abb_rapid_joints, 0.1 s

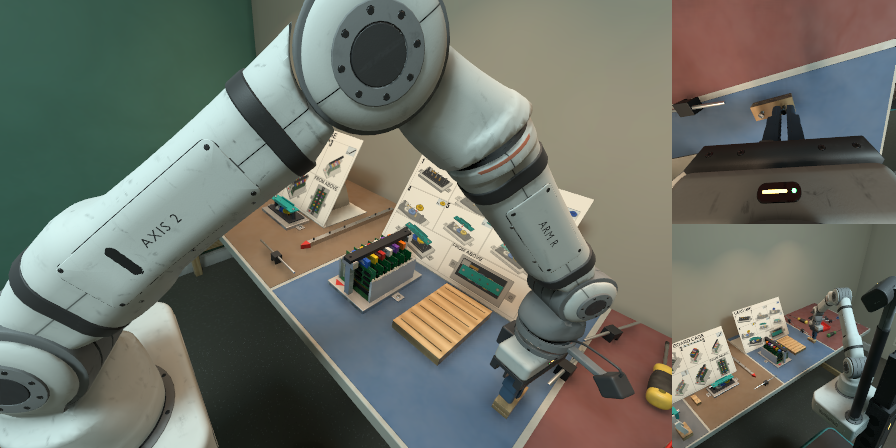R joints 28 44 92 0 43 -110, 581 -274 45, 0 0 -100, -99 13 0, 8. Torso joints 484. Base. Camera 171 -338 517, 51 70 -51, 82 -58 3
MoveAbsJ [27.7,44.3,92.4,-0.1,43.3,-110.2], vmax, fine, tool0;
g_MoveTo 7.9;
Set_torso [484.4];
Set_base [0.0,0.0,0.0];

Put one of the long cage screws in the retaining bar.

MoveAbsJ [27.7,41.8,92.0,-0.1,46.3,-110.2], vmax, fine, tool0;
g_MoveTo 0.0;
Set_base [0.1,0.0,0.0];
